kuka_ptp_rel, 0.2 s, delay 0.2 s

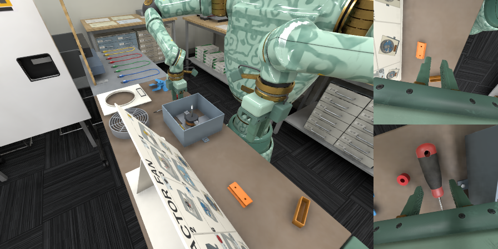R joints 88 58 -116 129 -140 81 -113, 332 -244 29, -1 0 -100, 23 97 -1, 54. L joints 94 46 -88 117 -128 110 -66, 427 183 182, 0 0 -100, -98 20 0, 20. Torso joints 323. Base. Camera 759 293 491, -50 -55 -67, -74 68 -1

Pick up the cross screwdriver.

R: PTP_REL {A1 -0.04, A2 0.01, A3 -0.04, A4 0.01, A5 -0.06, A6 -0.05, A7 0.04}
